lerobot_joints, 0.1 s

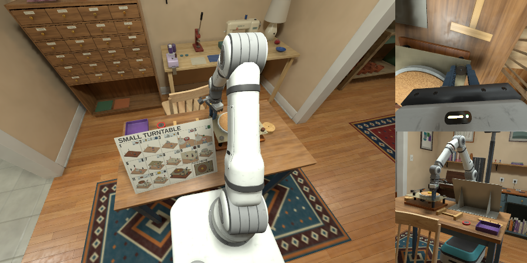R joints 8 39 100 0 41 -118, 607 -71 902, 0 0 -100, 94 34 0, 26. Torso joints 518. Base. Head -11 51. Camera -1 136 1546, 61 -11 -78, -18 -98 0
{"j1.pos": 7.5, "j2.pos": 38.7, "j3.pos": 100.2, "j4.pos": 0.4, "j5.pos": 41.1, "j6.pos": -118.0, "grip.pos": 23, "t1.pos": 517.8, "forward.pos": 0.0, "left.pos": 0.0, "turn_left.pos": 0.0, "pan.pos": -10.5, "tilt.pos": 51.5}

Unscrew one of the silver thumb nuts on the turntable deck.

{"j1.pos": 7.6, "j2.pos": 38.6, "j3.pos": 100.3, "j4.pos": 0.4, "j5.pos": 41.0, "j6.pos": -118.5, "grip.pos": 32, "t1.pos": 517.8, "forward.pos": 0.1, "left.pos": 0.0, "turn_left.pos": 0.0, "pan.pos": -10.5, "tilt.pos": 51.5}
